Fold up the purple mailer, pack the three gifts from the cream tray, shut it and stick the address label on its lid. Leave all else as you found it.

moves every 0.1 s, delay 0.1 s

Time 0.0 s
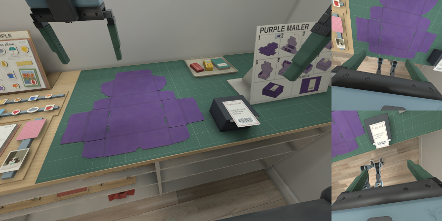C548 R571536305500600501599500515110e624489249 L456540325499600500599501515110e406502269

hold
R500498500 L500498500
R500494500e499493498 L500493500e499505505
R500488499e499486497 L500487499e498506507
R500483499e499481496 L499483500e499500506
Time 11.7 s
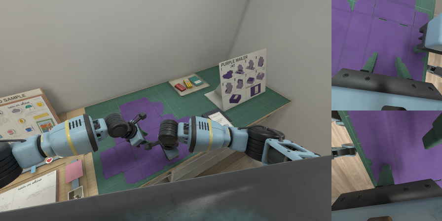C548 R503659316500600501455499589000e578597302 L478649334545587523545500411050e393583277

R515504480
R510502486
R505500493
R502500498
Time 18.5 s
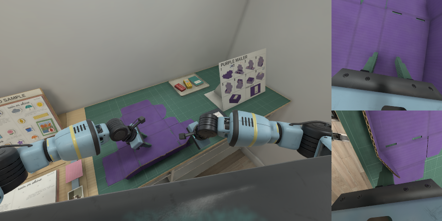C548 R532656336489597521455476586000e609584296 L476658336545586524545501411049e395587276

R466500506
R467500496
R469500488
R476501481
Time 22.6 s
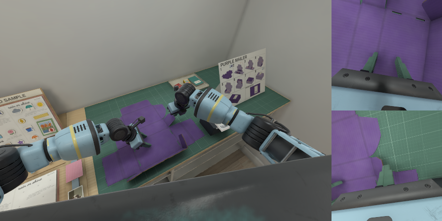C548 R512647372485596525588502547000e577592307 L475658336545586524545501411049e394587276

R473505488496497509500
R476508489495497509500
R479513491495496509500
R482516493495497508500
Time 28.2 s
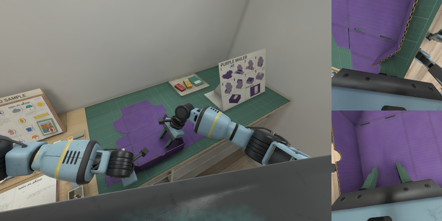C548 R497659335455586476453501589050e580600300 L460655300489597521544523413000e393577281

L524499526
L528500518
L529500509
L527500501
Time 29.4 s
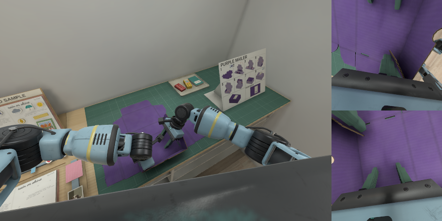C548 R497659334455586476453501589050e580600300 L472653312490597520549523416000e405578288

L458494512505463492500
L462498513505462492500e472502479
L465503515506462492500e478503481
L466505516506462492500e481506481
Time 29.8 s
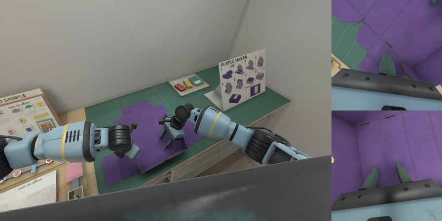C548 R497659334455586476453501589050e580600300 L452650319490597522590518460000e388578277

L466507515506462492500e483508481
L467507515507462492500e486507482
L468507515507463492500e489507484
L471509514506467493500e492507486
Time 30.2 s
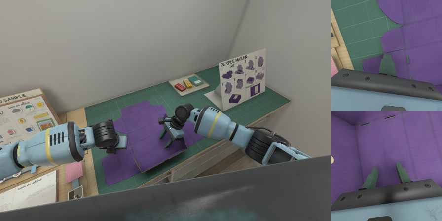C548 R497659334455586476453501589050e580600300 L438653325488596525598508518000e382581269

L482516510504478495500e498509492
L495520507502489497500
L507515507
L514505509
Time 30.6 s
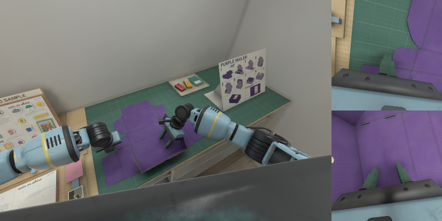C548 R497659334455586476453501589050e580600300 L432659328487596526589500545000e382584267

L512503507
hold
hold
R499509500 L506500504
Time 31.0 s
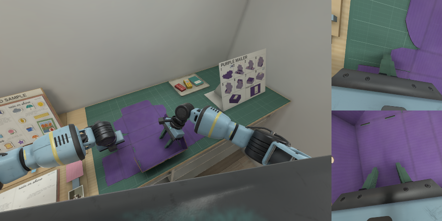C548 R498659335456586476454501589050e580600300 L434659330485596525589502546000e385585269

L505498503
R499508500 L505494503
L505491503
L507487503
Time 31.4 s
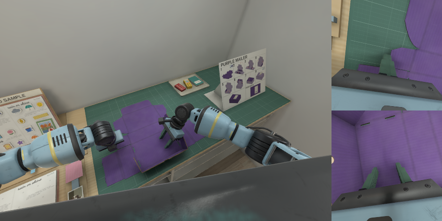C548 R497659334456586476454501589050e581600299 L434657330486596526589501546000e384585269

L508485504
L512483505
L516482507
L521484510501502497500
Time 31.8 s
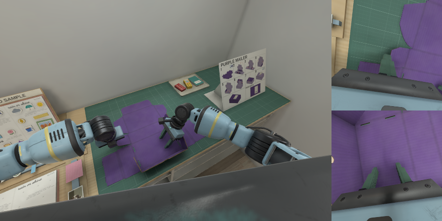C548 R498659335456587477454500589050e581600300 L436651331485595526589501546000e384583270

L526488513502502495500e510496512
L530496515503503493500
L529503515503503492500
L526505515504503491500
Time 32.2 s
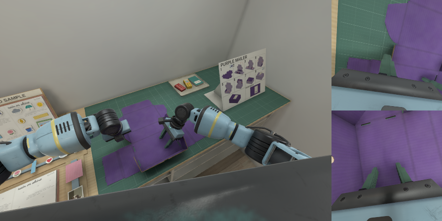C548 R497659334456586476454501589051e580600299 L447647337495595530590492543000e389583275

L523509514505504490500
L520513512505504491500
L516516510504503492500
L513517508504503492500
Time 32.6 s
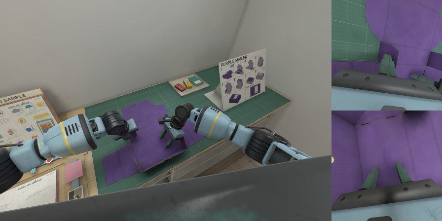C548 R497659335456587476454501589051e580600300 L456651342507593536590478538000e392586275

L510516507504503492500
L505512504
L499505501499500499500
L488489497488498502500
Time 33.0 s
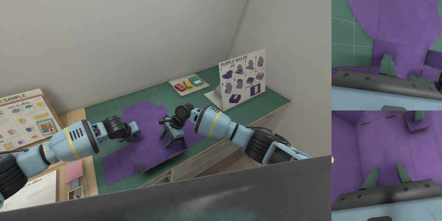C548 R497659335456587476454501589051e580600300 L459656344516591539589469534000e394590273

L477474493476497504500e498472517
L471466492470499504500
L472467492468500502500
L487473501473501501500
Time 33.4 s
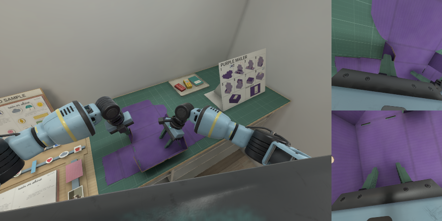C548 R497659335456587476454501589051e580600300 L449645341511599506589487544000e393581279

L503480510480502501500
L507489509489501501500
L503497503496500501500
L499501500
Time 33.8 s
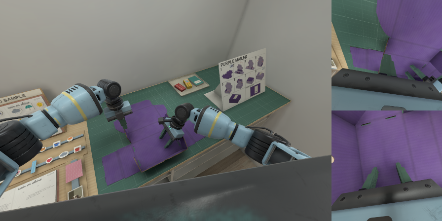C548 R497659334456586476454501589051e580600299 L449638343510598482589500545000e404575288

hold
L500500501500500500540
L500502503498501499500
L500506504496502498500
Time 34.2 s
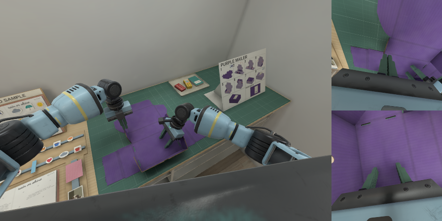C548 R497659335456587476454501589051e580600300 L449638343510598481589500545009e404575288

L500515503494501497500
L500524501493500497500
L500525500493500497500
L500521500494500497500
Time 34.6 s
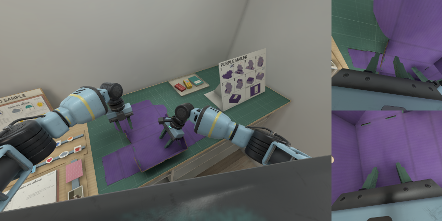C548 R497659335456587476454501589051e580600300 L449645344513595472590500544040e411577290

L500512501497500498500
L500505501
L499501501500500500500
hold
L499501501500500500460
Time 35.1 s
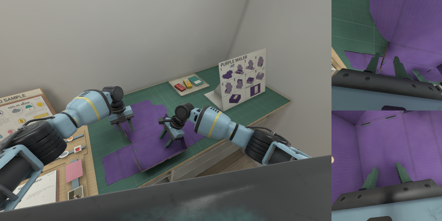C548 R497659335456587476454501589051e580600300 L449649344516593468590500544040e417579291

hold
hold
L500501500
hold
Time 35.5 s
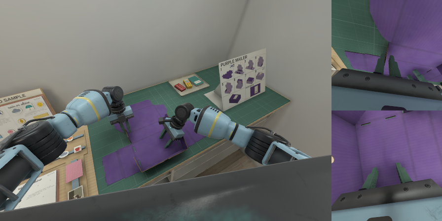C548 R497659335456587476454501589051e580600300 L449649344516593468590500544003e416579291

hold
hold
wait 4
L501499500503500501500
L502497498507500503500
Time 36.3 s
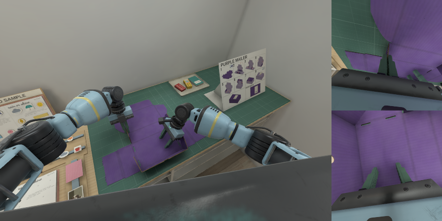C548 R497659335456587476454501589051e580600300 L449649344515594469590500544002e416579291

L503495496512500506500e471497490
L503493494516500508500
L504493491519500509500
L505492489522501510500
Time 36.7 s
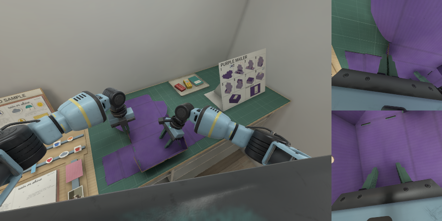C548 R497659335456587476454501589051e580600300 L450647342505599489590501544002e405578287

L507493486524501512500
L508495484527500513500
L509497481529500514500
L510501480529501515500
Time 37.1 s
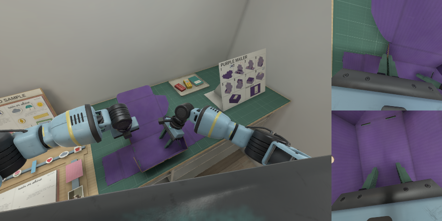C548 R497659335456586476453500588051e580600300 L453644336485594530590500544002e396578282

L510504481528501514500e512516500
L510507483525500512500e517519501
R502499500501501499500 L508508485520500510500e519520500
R506481501502501496500 L506509489515500507500e517517499
